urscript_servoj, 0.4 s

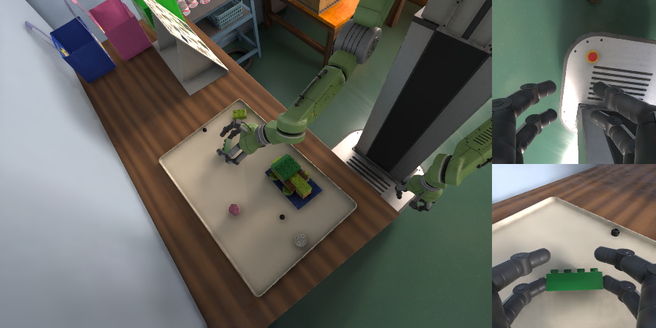R joints -9 -39 64 61 102 70 -33, 524 -314 806, 59 -65 -48, -74 -67 0, 45, tips 19 -32 138, 18 29 140, -18 38 141, -18 -37 139. L joints -7 -40 -9 112 159 74 -98, 124 192 559, 0 0 -100, 11 -99 0, 40, tips 18 28 146, 18 -28 146, -18 -28 146, -18 28 146. Torso joints 663. Base. Camera 640 134 1516, -16 -43 -89, -76 62 -17
servoj([-0.1600, -0.6827, 1.1195, 1.0717, 1.7754, 1.2228, -0.5742]) # right
rq_move(164) # right
set_thumb([0.019, -0.032, 0.138]) # right
set_index([0.018, 0.029, 0.140]) # right
set_middle([-0.018, 0.038, 0.141]) # right
set_ring([-0.018, -0.037, 0.139]) # right
servoj([-0.1147, -0.6983, -0.1528, 1.9482, 2.7825, 1.2927, -1.7072]) # left
rq_move(175) # left
set_thumb([0.018, 0.028, 0.146]) # left
set_index([0.018, -0.028, 0.146]) # left
set_middle([-0.018, -0.028, 0.146]) # left
set_ring([-0.018, 0.028, 0.146]) # left
set_torso([0.663])
set_base([0.000, 0.000, 0.0000])

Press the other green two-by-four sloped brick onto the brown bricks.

servoj([-0.1974, -0.6927, 1.1013, 1.0740, 1.7479, 1.2471, -0.5348]) # right
rq_move(163) # right
set_thumb([0.019, -0.032, 0.139]) # right
set_index([0.018, 0.030, 0.140]) # right
set_middle([-0.018, 0.029, 0.139]) # right
set_ring([-0.018, -0.029, 0.138]) # right
servoj([-0.1156, -0.6983, -0.1527, 1.9485, 2.7823, 1.2931, -1.7065]) # left
rq_move(174) # left
set_base([0.000, 0.000, -0.0003])
